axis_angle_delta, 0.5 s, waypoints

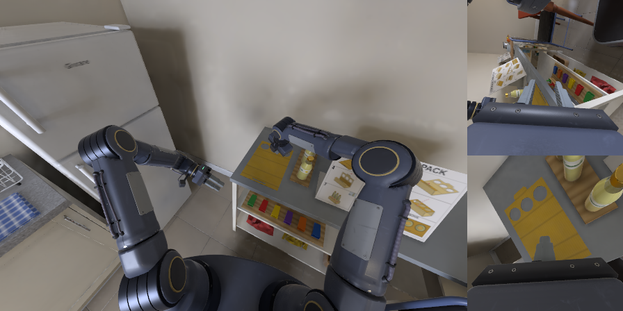R 650 -102 153, 41 -7 -91, -69 -67 -26, 0. L 434 152 90, -16 -88 -45, 4 45 -89, 40. Camera 53 15 703, 69 13 -72, 18 -98 0

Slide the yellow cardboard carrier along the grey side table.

right position: 5.0 1.7 -4.3; rotation: -0.32 -0.10 0.94 38.8
left position: 1.5 -0.6 -5.3; rotation: -0.99 0.12 -0.12 18.2
